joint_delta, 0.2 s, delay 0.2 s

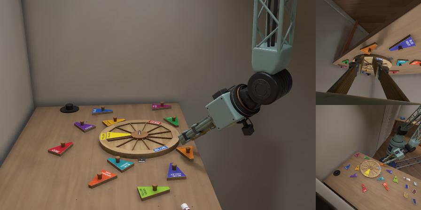R joints -62 41 142 68 -49 4, 509 387 73, 74 -11 -66, 15 99 0, 34. Torso joints 143. Base. Camera -56 1311 577, 56 -75 -35, -80 -60 0

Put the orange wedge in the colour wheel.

R503528499473492536500
